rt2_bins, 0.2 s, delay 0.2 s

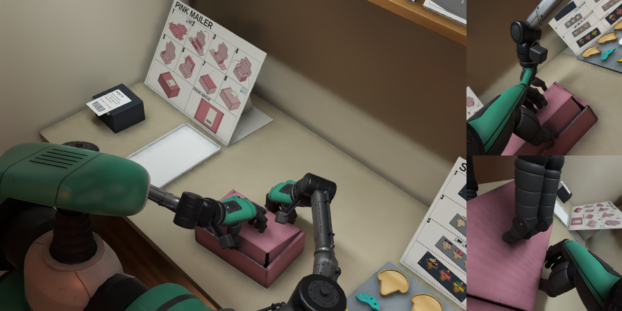R 618 -28 57, 14 -1 -99, 7 100 0, 26, tips 15 26 124, 22 68 125, 4 67 125, -12 68 122, -28 70 110. L 487 -30 109, 23 -6 -97, -95 21 -24, 48, tips 16 -15 124, 21 -77 125, 4 -78 125, -13 -72 121, -27 -75 109. Base. Camera -252 -645 1250, 55 49 -68, 67 -74 0

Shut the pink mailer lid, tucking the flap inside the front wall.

0 128 128 128 128 128 128 185 128 128 128 128 128 128 128 128 128 128 128 128 128 128 128 124 128 123 132 149 129 153 128 128 128 128 128 128 128 129 128 128 129 128 128 130 128 128 128 128
